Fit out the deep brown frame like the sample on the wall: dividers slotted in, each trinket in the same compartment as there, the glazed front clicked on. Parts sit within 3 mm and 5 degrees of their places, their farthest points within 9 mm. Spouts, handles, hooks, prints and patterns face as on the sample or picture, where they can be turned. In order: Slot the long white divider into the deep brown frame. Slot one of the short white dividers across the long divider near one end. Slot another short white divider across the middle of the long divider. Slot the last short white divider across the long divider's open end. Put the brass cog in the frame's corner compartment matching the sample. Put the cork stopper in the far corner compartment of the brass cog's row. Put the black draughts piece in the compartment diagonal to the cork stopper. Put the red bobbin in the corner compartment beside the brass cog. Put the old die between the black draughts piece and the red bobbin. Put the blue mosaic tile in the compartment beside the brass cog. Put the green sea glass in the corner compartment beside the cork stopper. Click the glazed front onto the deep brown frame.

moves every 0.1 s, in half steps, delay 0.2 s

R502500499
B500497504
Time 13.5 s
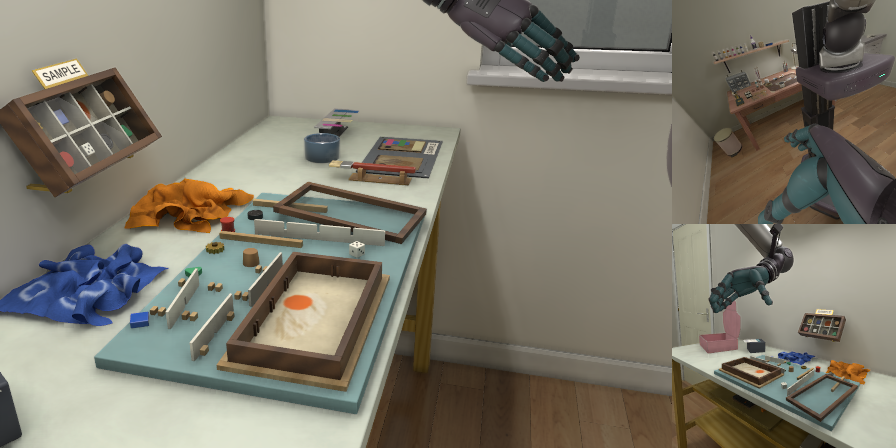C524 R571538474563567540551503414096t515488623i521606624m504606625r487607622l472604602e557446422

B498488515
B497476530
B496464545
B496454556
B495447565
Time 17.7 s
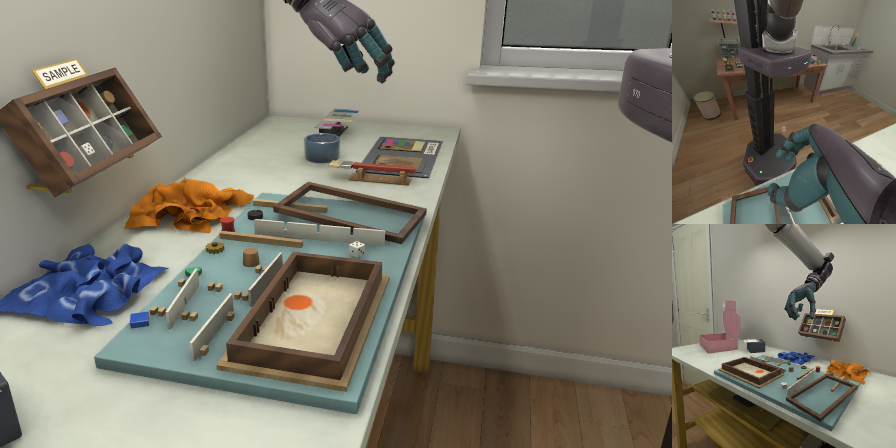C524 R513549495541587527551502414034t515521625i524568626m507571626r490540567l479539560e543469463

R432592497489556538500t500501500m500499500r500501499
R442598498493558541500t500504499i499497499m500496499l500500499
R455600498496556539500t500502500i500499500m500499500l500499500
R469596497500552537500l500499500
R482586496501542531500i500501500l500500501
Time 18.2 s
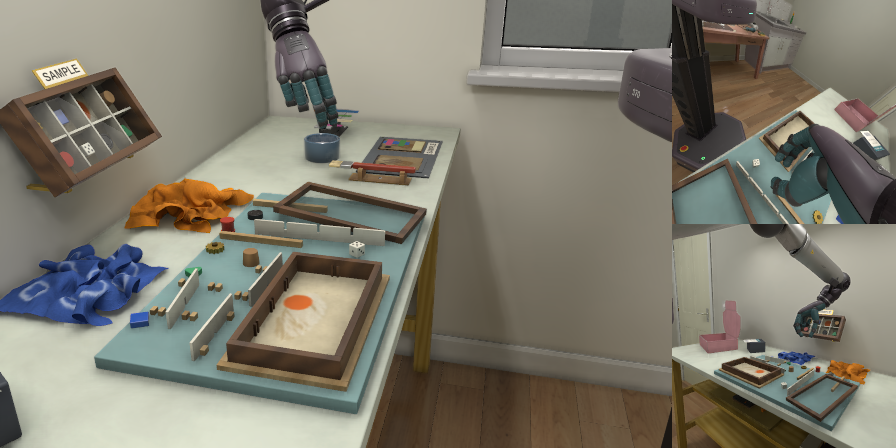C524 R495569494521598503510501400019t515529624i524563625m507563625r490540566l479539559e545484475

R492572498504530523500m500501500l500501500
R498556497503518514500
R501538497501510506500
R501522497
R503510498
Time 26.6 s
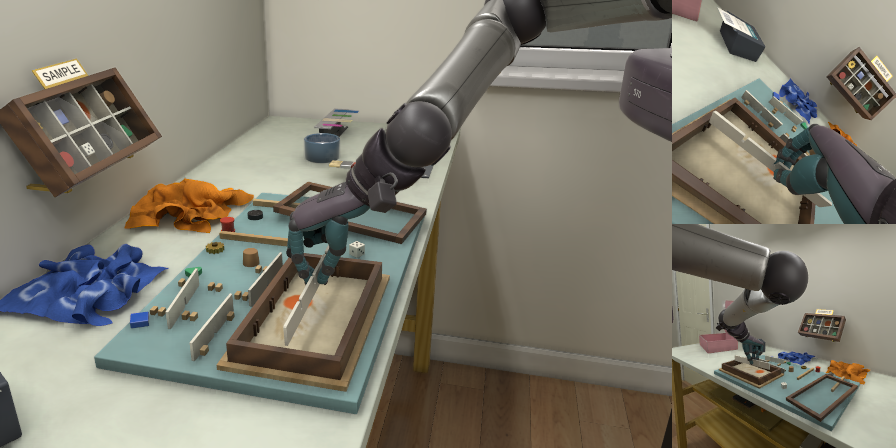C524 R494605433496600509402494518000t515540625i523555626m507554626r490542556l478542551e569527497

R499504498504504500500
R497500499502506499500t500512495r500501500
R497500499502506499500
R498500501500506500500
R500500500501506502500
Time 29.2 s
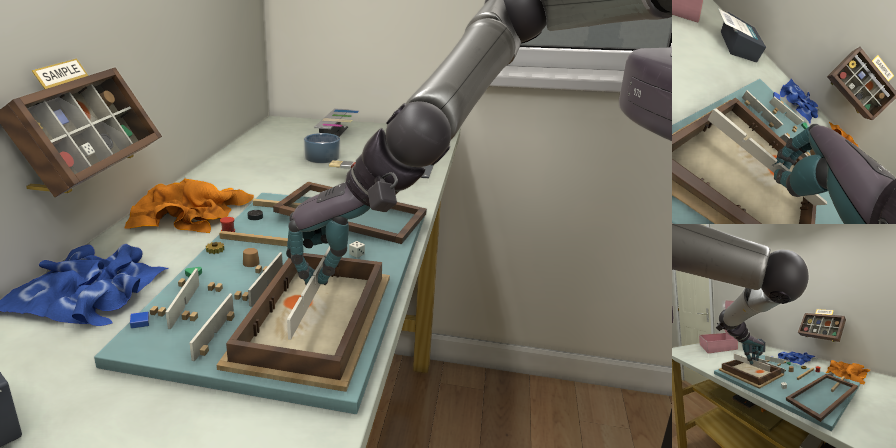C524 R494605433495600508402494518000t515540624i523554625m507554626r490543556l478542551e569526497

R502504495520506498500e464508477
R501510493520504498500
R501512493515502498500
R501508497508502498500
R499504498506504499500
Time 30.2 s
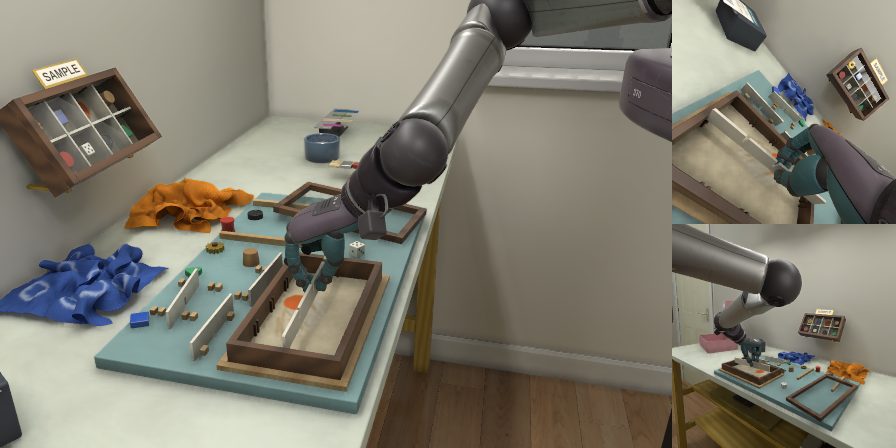C524 R493608433498598520403494523000t515540624i523554625m507554626r490543556l478542551e562528492

R505500497504496500500
R505500497
hold
R504498500500498500500
hold
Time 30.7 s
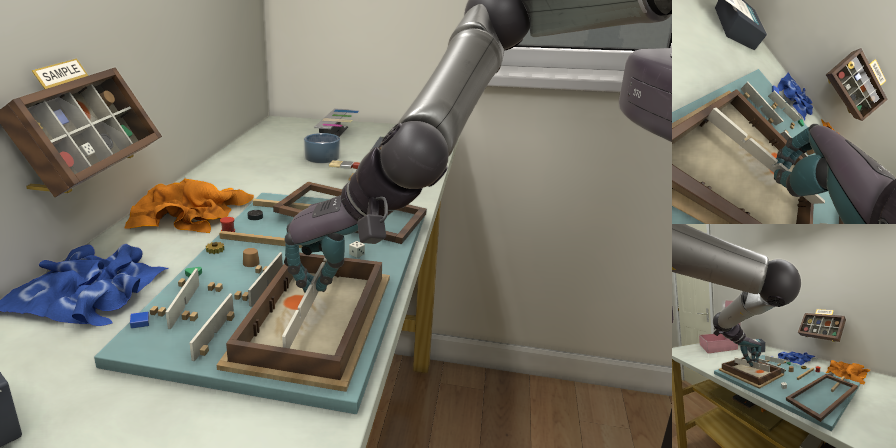C524 R493608433498598522403493522000t515540624i523554625m507554626r490543556l478542551e561528491

hold
R502500499
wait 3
R501500497498500501500
R503502496494500501500
R503506498490500503500
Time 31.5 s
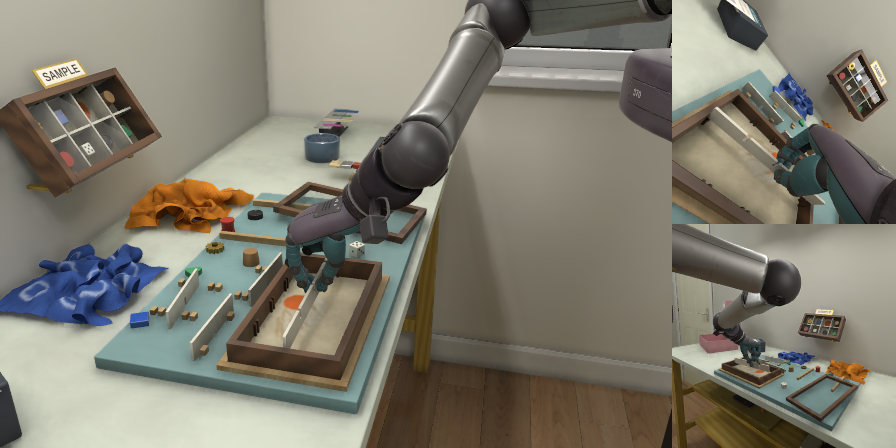C524 R493608433498598522403493522000t515540624i523554625m507554626r490543556l478542551e561528492

R503508501486500503500e528516514
R503512501484500504500
R503514501484500504500
R501510502t503512496m499492496
R497506502495498503500
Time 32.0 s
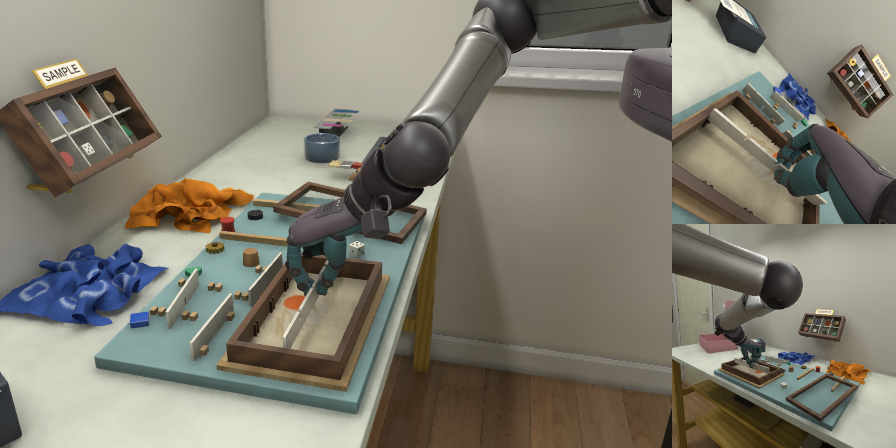C524 R493609433496599514403493522000t514540624i523554625m507554626r490543556l478542551e565530494

R492500502498498501500
R491500500
R497502499
R506504499503500501500
Rt504513496i500496499m499494497
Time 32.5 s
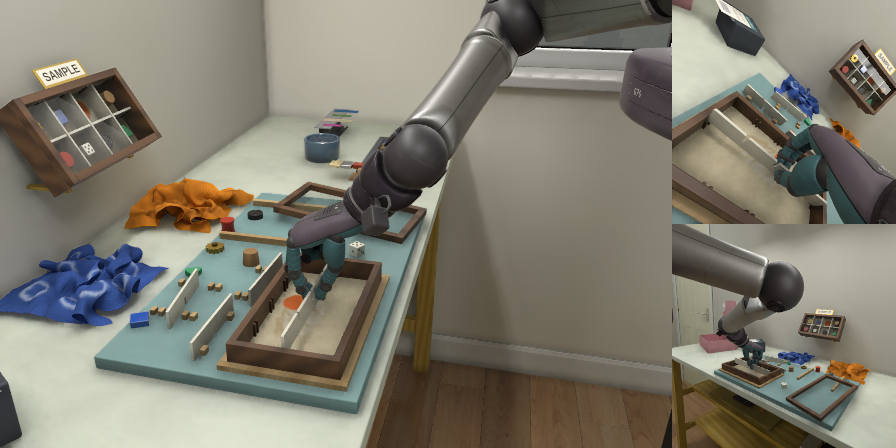C524 R492611433495599509403493522000t514539625i523554625m507553626r490543556l478542551e567531495

hold
hold
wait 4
R502506499502500499500t503520493i498492497m498490495
R502512499503500498500t505528488i497488495m498486492
R502518499t505528487
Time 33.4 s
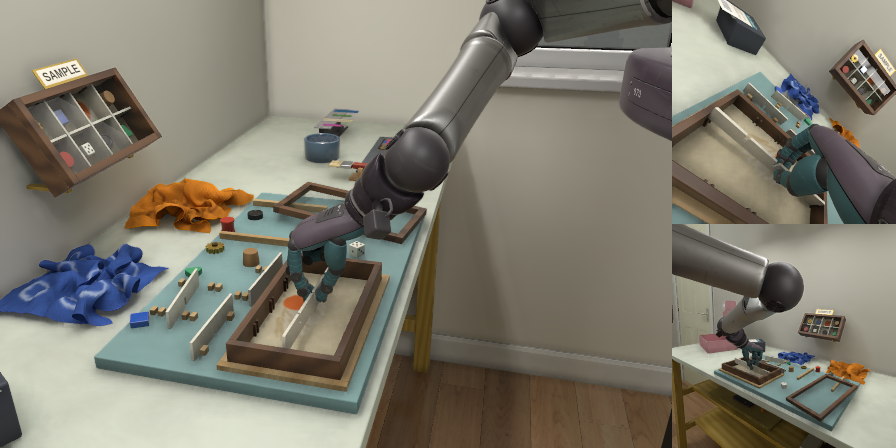C524 R493612433495599510403493522000t515539625i524554625m507553626r490543556l478542551e567531495

R502518499i497487494e500516496
R502516499
hold
R503504501498500501500
R503502501
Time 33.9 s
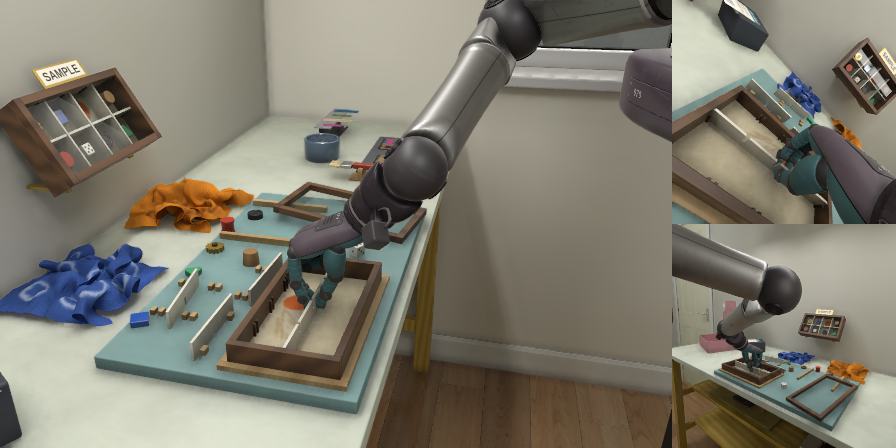C524 R493614433495599512403493522000t515540624i524554625m505553625r490543556l478542551e567533494

R503502501497500502500
hold
hold
hold
Rt502515495i498493498m500493497
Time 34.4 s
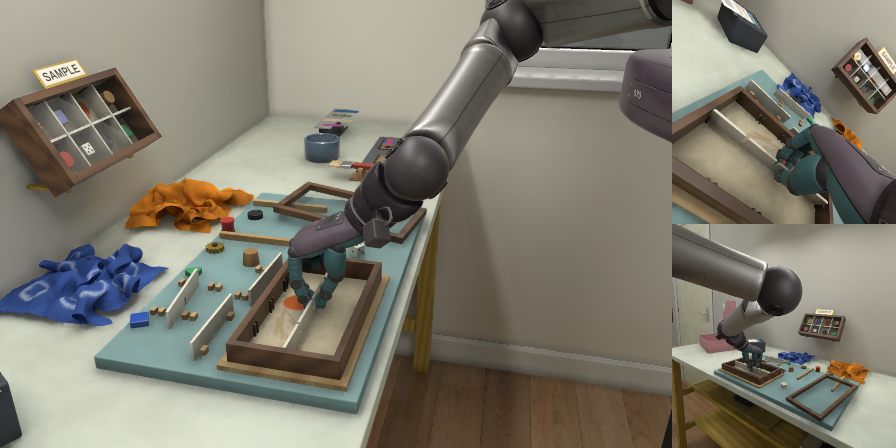C524 R493614433495599510403492522000t515540624i525554625m505553625r490543556l478542551e568533494

Rt499500500i500499500m500499500
Rt500498500i500502500m500502500
Rt500496500i500504500m500504500
Rt500492499i500509500m500509499r500499502l500499501
Rm501507500r500497503l501497503
Rt500496500i499503500r500498506l501498505
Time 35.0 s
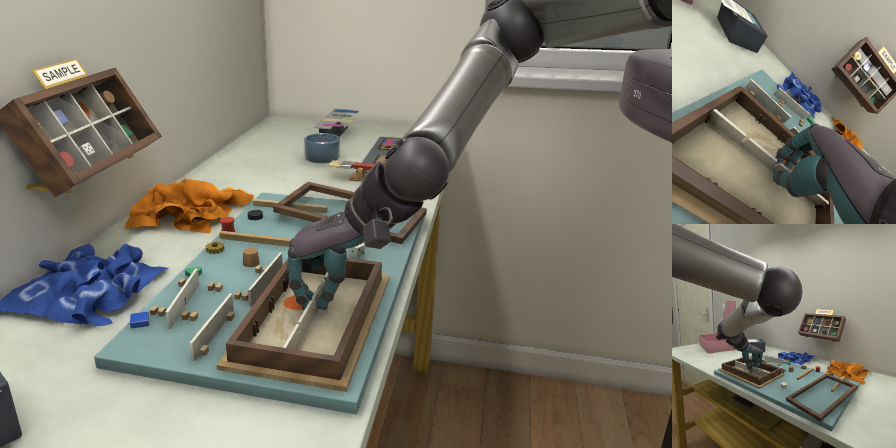C524 R493615433495599510403492522004t515537625i525556625m505555626r490543556l478542551e568533494

Ri499500500m501501500r500499504
Rl500500502
R502498499r500500502l500500502
Rr500500502
Rr500500502l501500502
Rr500500502l501500502
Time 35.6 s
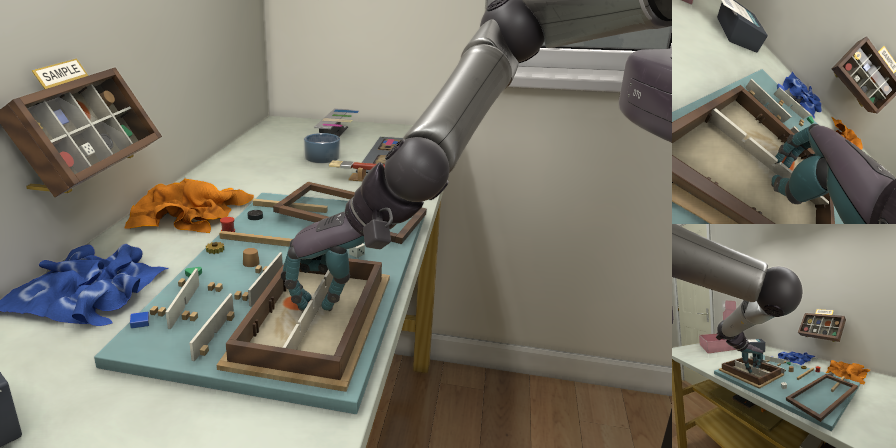C524 R493615433495599510403492522016t515531625i524562625m506562625r490540563l478539557e568533494

Rr500500502
R502492499t500499500i500501500m500501500r500500502l500500501
R502484499
R502468499
R503452501e500472509
R485440497499500498500e491468505
R456436490496502497500e473468492
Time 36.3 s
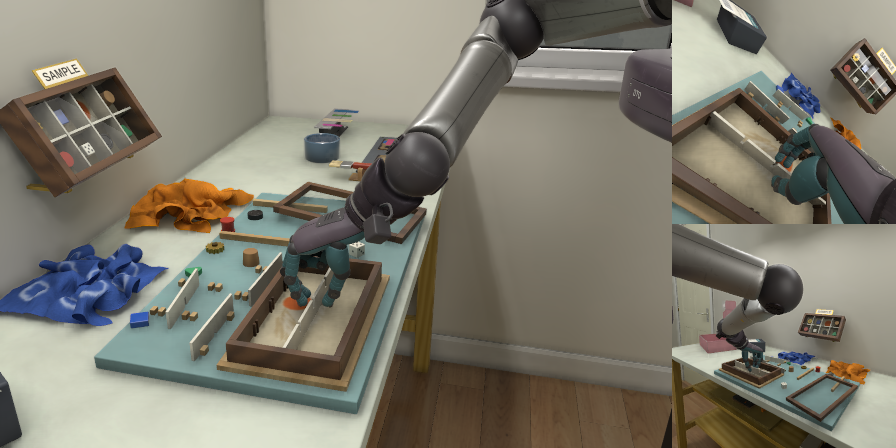C524 R493612433495599510403493522018t515530625i524563625m506563625r490540566l479539559e567532495

R420448483493502495500e451474474
R393464477491504496500e436482460
R382484474488504495500e433494450
R387500474489504497500e434504443
R408516478492504498500e448514449
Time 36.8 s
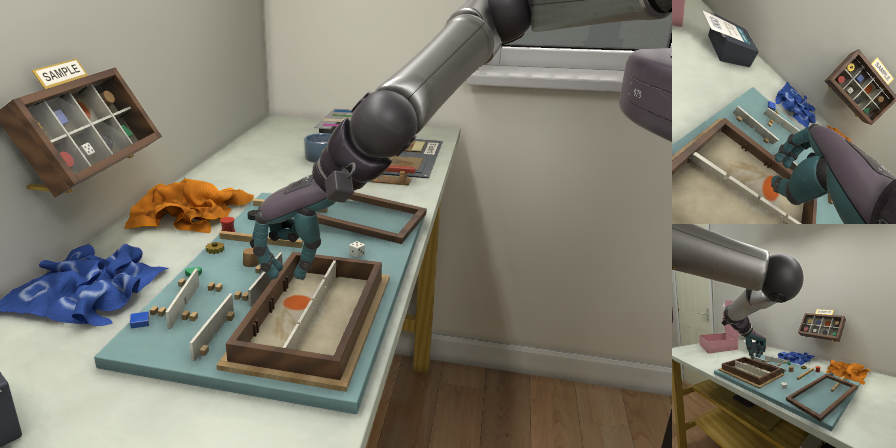C524 R481601430497600507403496523018t515530625i524563625m506563625r490540566l479539559e561525492

R434530484495502498500e462520457
R461534492e479524471
R482530496497500499500
R497520499
hold
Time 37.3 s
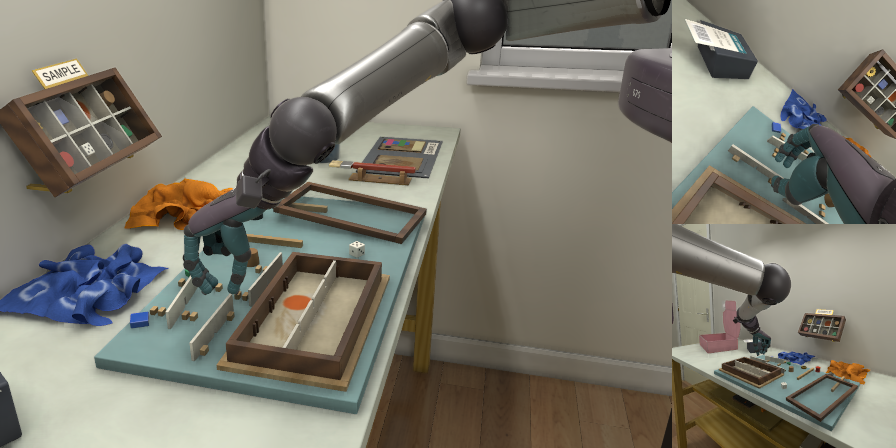C524 R462605426500600501403500526018t515530625i524563625m506563625r490540566l479539559e550528481

R503502501
hold
hold
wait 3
R502508499
R502520499
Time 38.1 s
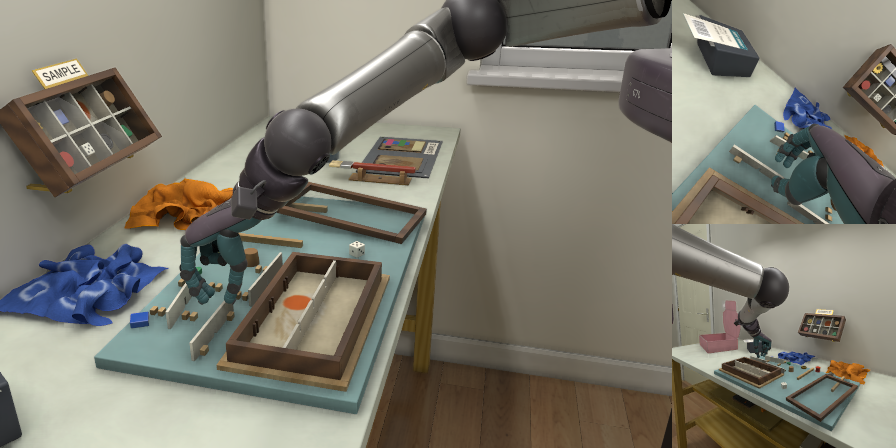C524 R461607426501600500403501526018t515530625i524563625m506563625r490540566l479539559e549529480

R502532499501500502500
R501536502
R501530502
R501522502
hold
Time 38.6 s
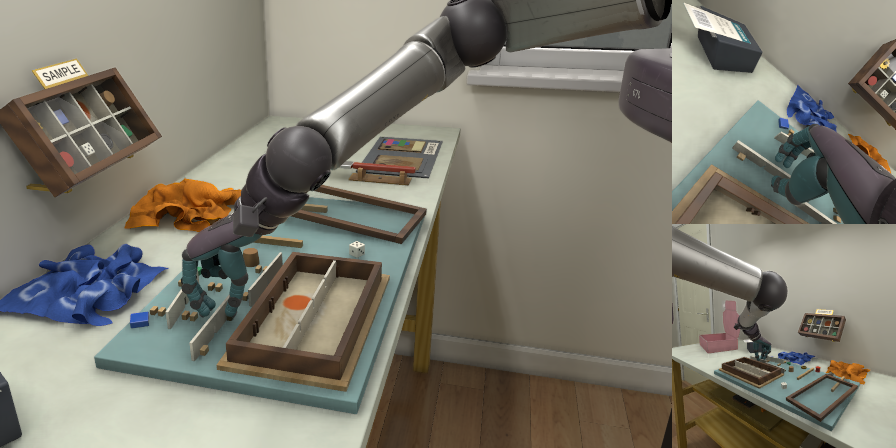C524 R461613426500600500403500525018t515530625i524563625m506563625r490540566l479539559e549532479

hold
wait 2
Rt500506500i500495500m500495500
hold
Rt500506500i500495500m500495500
Rt500506500i500495500m500495500
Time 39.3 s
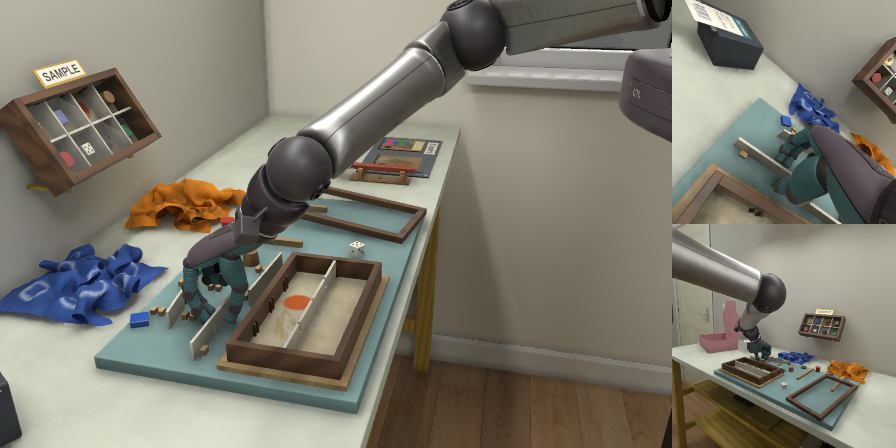C524 R461615426500600500403500526016t515531625i524562625m506562625r490540566l479539559e549533479

Rt500506500i500495500m500495500
Rt500506500i500495500m500495500
R502494499t500503499i500498500m500499500
R502484499t501508497i499498499m500498498r500500499e505500504
R502468499t501512495i498496498m500496497r500500497l501500497
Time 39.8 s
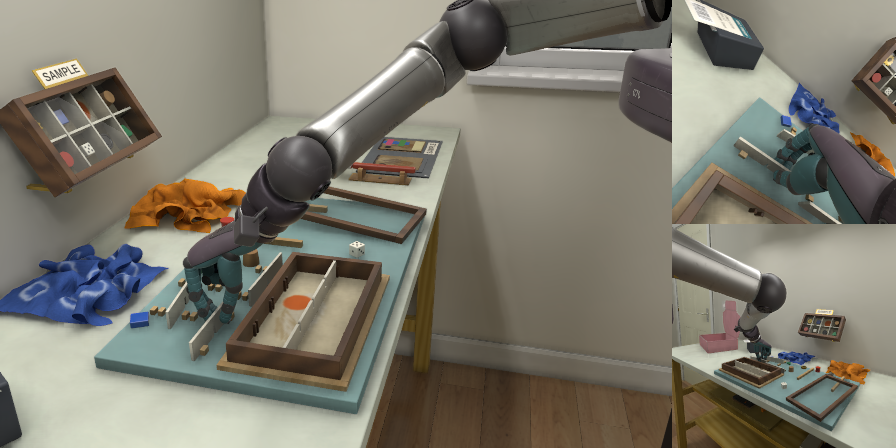C524 R461615426500600500403500526001t515539626i524555626m506555626r490540566l479539559e549533479

R503450501t501514495i498494497m500494497
R511440503501514502500t501512496r500500497
R528438509501538502500r500500497l501501497e498482505
R548446517503562501500e497496499
R563456522504576503500r500500497l500500498e496508493
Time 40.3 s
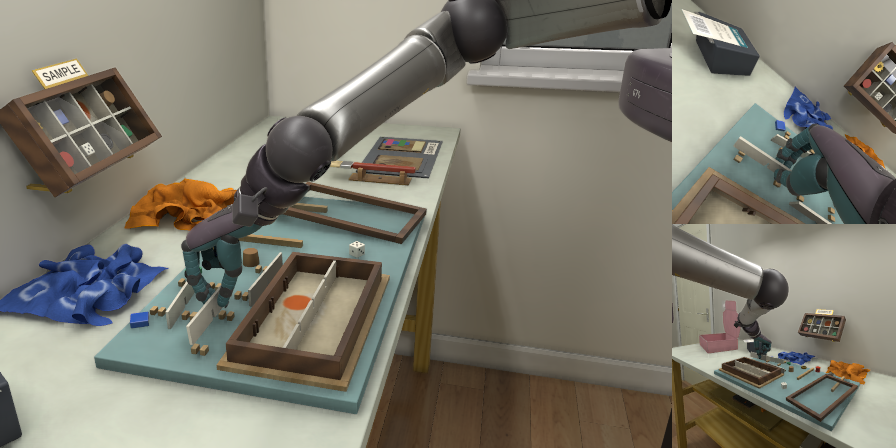C524 R461608426500600501404499527000t515540624i523555625m506555625r490540563l479539557e549529480

R572468526505584502500r500501497l500500498e492514486
R577476528506586499500e489518481
R578482530506588499500e490524478
R581488530505588497500r500501498l500501499e488516479
R581492530507588496500e480490481
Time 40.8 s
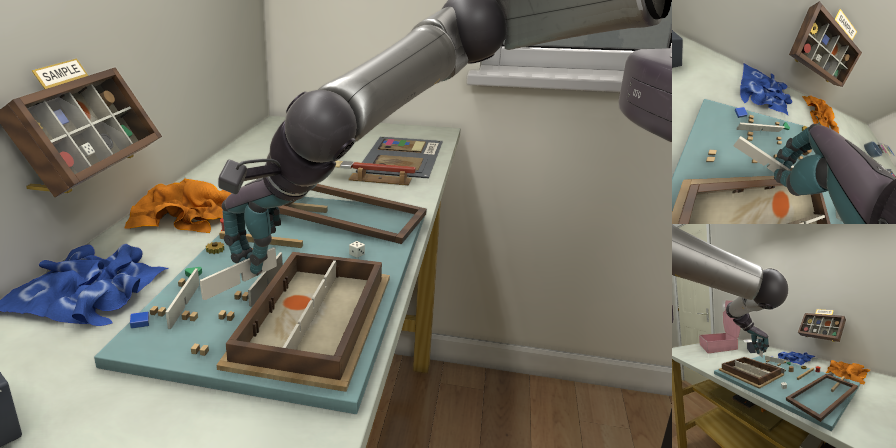C524 R474599431499600503433497574000t515540624i523555625m506555625r490541559l479540553e549531479

R581498530506588494500e478474485
R577502531506586494500r499501499l500501499e478462489
R571508529504580495500e483462494
R561516523504568495500e486466496
R545526519503554496500e487474493
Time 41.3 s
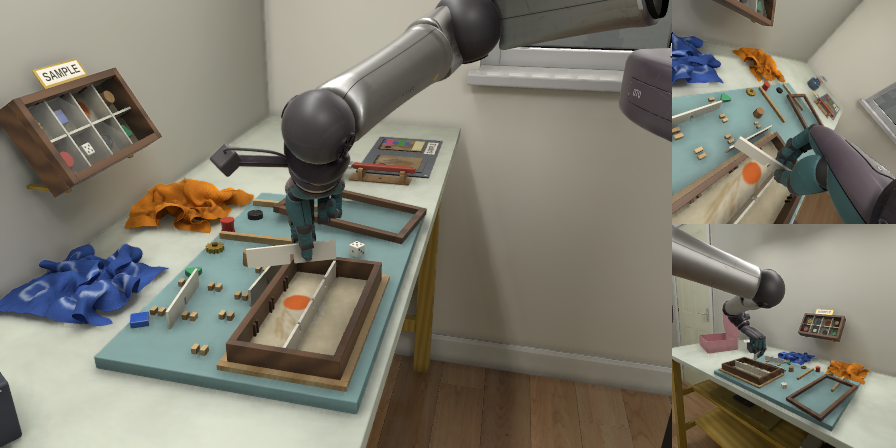C524 R492597438504600506493495600000t515540624i523555625m506555625r490542557l478541552e546529477

R529530511503536496500e488484491
R515528506e490488490
R505522502500508500500e493496492
Re494496494
hold
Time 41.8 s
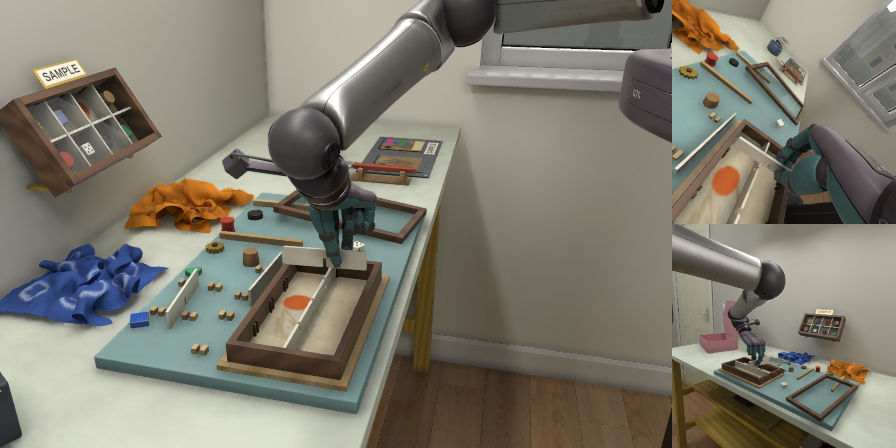C524 R501603442509599506530492595000t515540624i523555625m506555625r490542556l478542551e543524475

hold
hold
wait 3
R498510501495498491500e494492494
R497518502489498485500e484486484
R494518501e484482484
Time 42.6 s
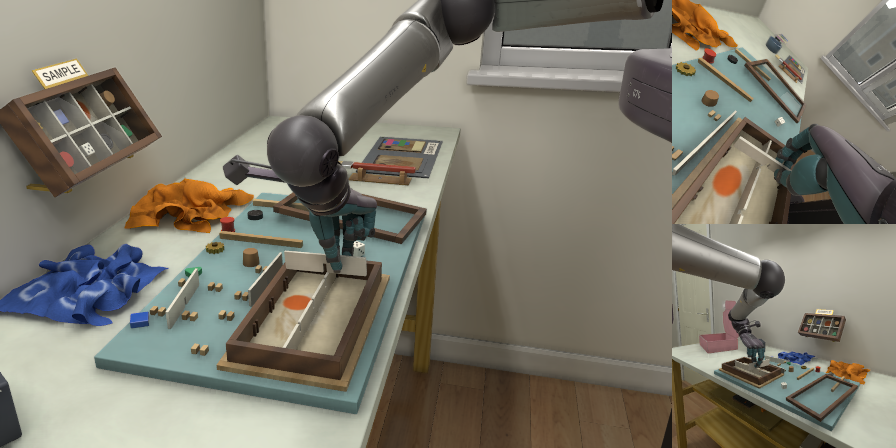C524 R501604442508600505531492595000t515540624i523555625m506555625r490542556l478542551e543523475

R496512500495500496500e489484488
R499510498501500506500e491480491
R503510498504500511500e496482497
R506510499504500511500t502512496i499495498m499494497r500501499e497482499
R506508499502500508500e497484499
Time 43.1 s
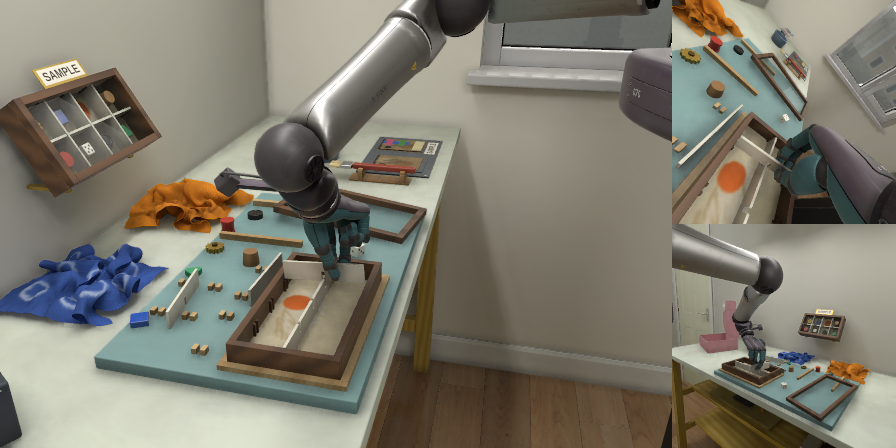C524 R500608442514599501530495595000t514540624i523555625m506555625r490542556l478542551e540519472

R504504500e496488497
hold
hold
hold
hold
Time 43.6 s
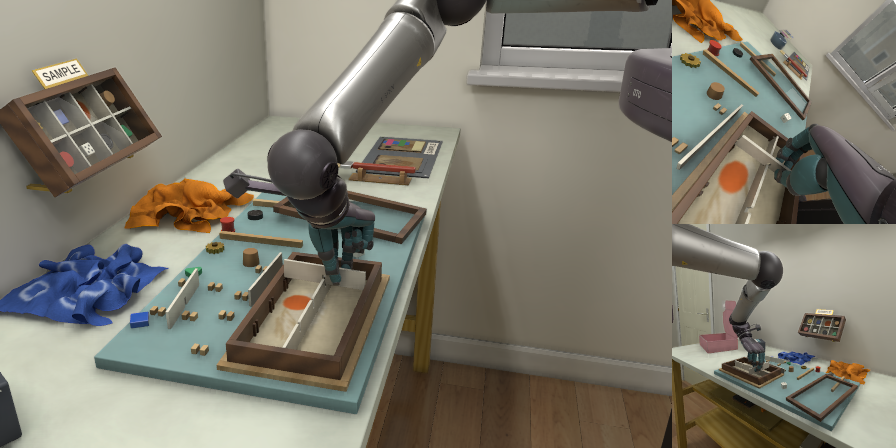C524 R500609442508600503530495595000t514540624i523555625m506555625r490543556l478542551e540516472

R503500501501500502500
hold
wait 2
R500504500497498495500
R500506500496496489500
R499506507496496489500
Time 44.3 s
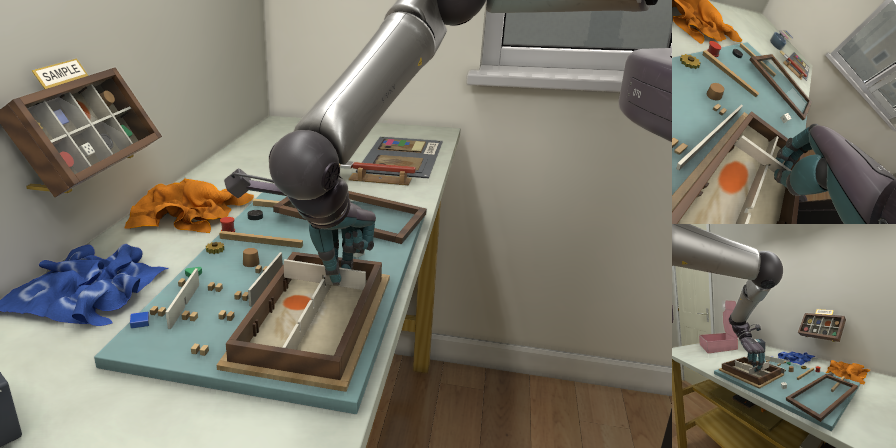C524 R500609442508600503530494595000t514540624i523555625m506555625r490543556l478542551e540516472

R502504512
R506504515499498498500
R510502513
R505502509
R500502509
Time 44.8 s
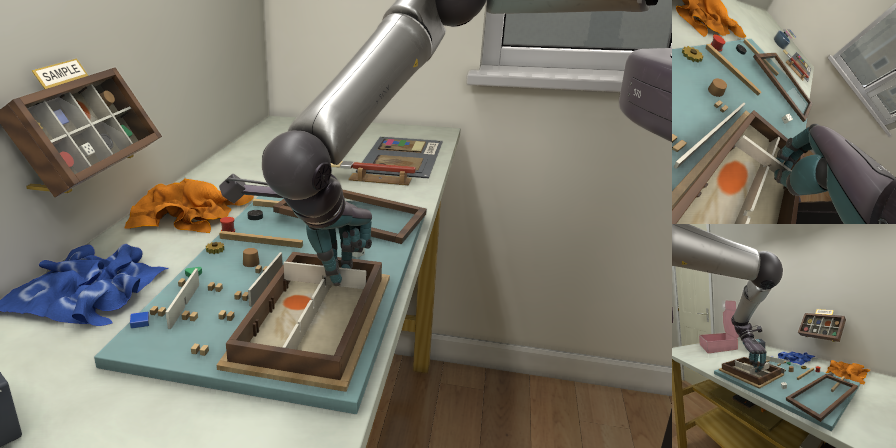C524 R500610443513599501528495596000t514540625i523554625m506555625r490543556l478542551e540517472

R500502504i500496499
R503502498500498500500
R502504495
R500504491
R501504493502498499500
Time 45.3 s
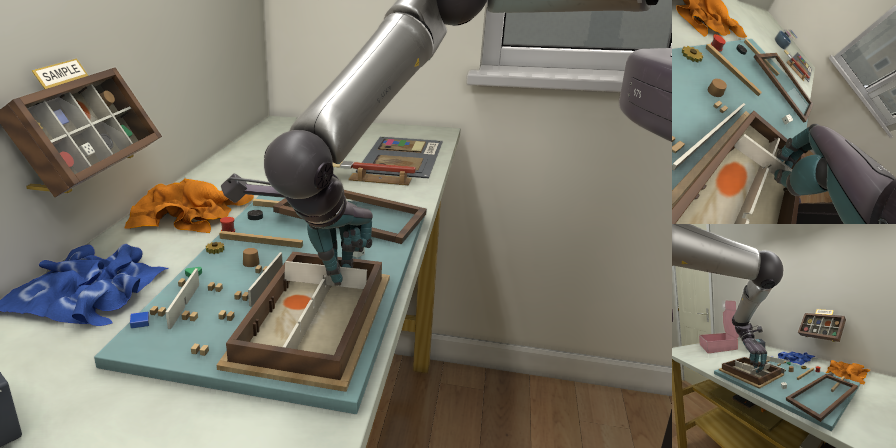C524 R501610444513599501527495596000t514540625i524554625m506555625r490543556l478542551e540516472

hold
R501502497
hold
hold
hold
